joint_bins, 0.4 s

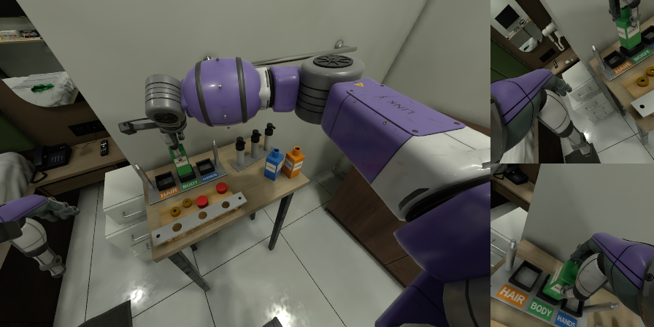R joints 125 26 -95 92 -123 72 -107, 624 -37 121, -1 0 -100, 100 0 -1, 39, tips 15 19 124, 23 73 126, 6 73 125, -10 42 56. L joints 122 69 -88 140 55 -80 74, 448 197 141, 0 0 -100, -100 -1 0, 96, tips 15 12 123, 21 -106 124, 4 -106 125, -13 -107 122. Torso joints 327. Base. Head -29 45. Camera 185 -39 450, 62 -34 -70, -48 -88 0

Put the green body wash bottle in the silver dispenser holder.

126 129 127 129 126 126 129 65 128 128 128 128 128 128 128 128 128 128 128 128 128 128 128 128 128 128 128 255 128 128 128 128 128 128 128 128 128 128 128 128 128 128 128 128 128 128
